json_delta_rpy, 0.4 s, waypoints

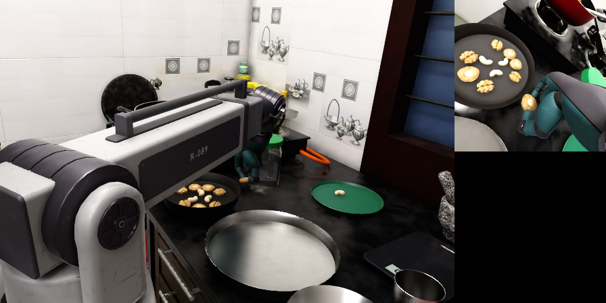R 521 310 904, -1 -30 -95, 13 95 -30, 11, tips 17 25 104, 18 70 105, 7 33 73, -8 29 66, -17 31 59. Base. Camera 18 -405 1319, 48 80 -35, 86 -50 5

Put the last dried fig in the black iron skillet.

{"arm": {"position": {"x": -59.0, "y": 18.3, "z": -27.1}, "rotation": {"roll": -2.4, "pitch": 2.6, "yaw": 7.6}, "grip": 0.00, "thumb": {"thumb_x": 0.0, "thumb_y": 3.6, "thumb_z": -1.2}, "index": {"index_x": 0.6, "index_y": -4.0, "index_z": -1.2}, "middle": {"middle_x": 0.0, "middle_y": 0.0, "middle_z": -0.1}, "ring": {"ring_x": -0.2, "ring_y": 0.0, "ring_z": -1.8}, "little": {"little_x": 0.6, "little_y": 0.1, "little_z": 0.9}}, "base": {"forward": 0.4, "left": -0.4, "turn_left": 0.0}}
